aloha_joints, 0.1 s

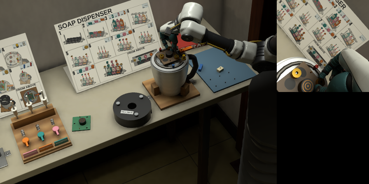R joints 9 23 112 1 -92 38, 455 -382 1002, 0 0 -100, 81 -58 0, 4, tips 16 33 124, 16 60 124, 6 44 72, -10 40 64, -21 39 58. Torso joints 452. Base. Camera 206 1011 2150, 19 -69 -70, -98 -20 -7
[0.164, 0.397, 1.962, 0.012, -1.602, 0.664, 0.04, 0.016, 0.033, 0.124, 0.016, 0.060, 0.124, 0.006, 0.044, 0.072, -0.010, 0.040, 0.064, -0.021, 0.039, 0.058, 0.452, 0.000, 0.000, 0.000]

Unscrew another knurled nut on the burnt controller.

[0.064, 0.656, 2.010, 0.464, -1.383, 0.402, 0.00, 0.017, 0.046, 0.120, 0.017, 0.050, 0.121, 0.006, 0.044, 0.069, -0.010, 0.040, 0.061, -0.021, 0.039, 0.056, 0.452, 0.000, 0.000, 0.000]
